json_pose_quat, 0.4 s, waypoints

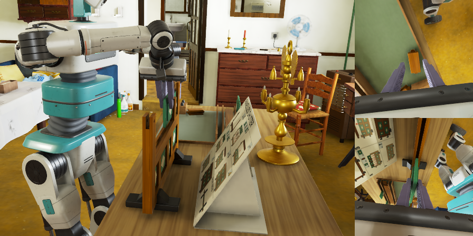R 468 -138 249, -12 51 -85, -97 -24 0, 17. L 253 424 88, 0 0 -100, -100 3 0, 52. Base. Camera 914 -1184 546, -35 89 -29, 93 37 3
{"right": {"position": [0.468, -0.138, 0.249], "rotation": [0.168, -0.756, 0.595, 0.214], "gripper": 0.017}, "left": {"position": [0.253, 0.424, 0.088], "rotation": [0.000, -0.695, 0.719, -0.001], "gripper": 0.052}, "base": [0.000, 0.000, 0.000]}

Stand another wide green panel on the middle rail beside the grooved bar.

{"right": {"position": [0.467, -0.136, 0.234], "gripper": 0.000}, "left": {"position": [0.253, 0.423, 0.051], "rotation": [0.002, -0.695, 0.719, -0.001]}}
